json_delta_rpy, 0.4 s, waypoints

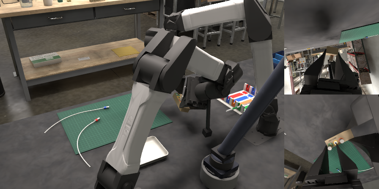R 318 -121 97, 2 4 -100, -83 56 1, 28. L 259 -98 59, 84 -6 -54, 30 89 35, 31. Camera -334 463 581, 73 -46 -51, -54 -84 -1

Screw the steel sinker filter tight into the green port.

{"right": {"position": {"x": 5.2, "y": -2.3, "z": -0.5}, "rotation": {"roll": 4.3, "pitch": 11.1, "yaw": -31.5}, "grip": 0.11}, "left": {"position": {"x": -0.4, "y": 1.4, "z": -0.3}, "rotation": {"roll": 0.6, "pitch": 0.0, "yaw": -0.1}, "grip": 0.28}}
